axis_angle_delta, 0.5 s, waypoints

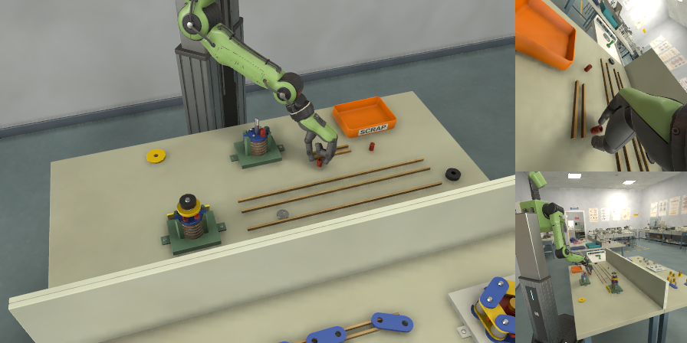R 363 -269 826, 4 -26 -97, 99 15 0, 13, tips 15 27 124, 15 67 126, 6 44 74, -10 40 66. Base. Camera 606 -1186 1749, -30 63 -72, 91 42 -1

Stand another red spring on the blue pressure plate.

position: 0.0 0.0 0.0; rotation: -0.53 -0.72 -0.44 0.1; gripper: 0.3; thumb: 0.0 0.7 0.0; index: 0.0 -0.9 0.0; middle: 0.0 0.0 0.0; ring: 0.0 0.0 0.0
